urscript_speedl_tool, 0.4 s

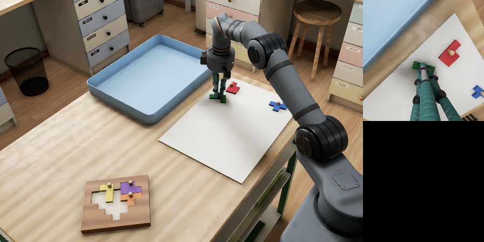R 100 923 1137, -3 100 6, 60 -3 80, 11. Camera 957, -3 68 73, 100 5 0

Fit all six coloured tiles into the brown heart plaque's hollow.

speedl(in_tool([0.000, 0.000, -0.008, 0.00, -0.01, 0.00]), a=5)
rq_move(249)
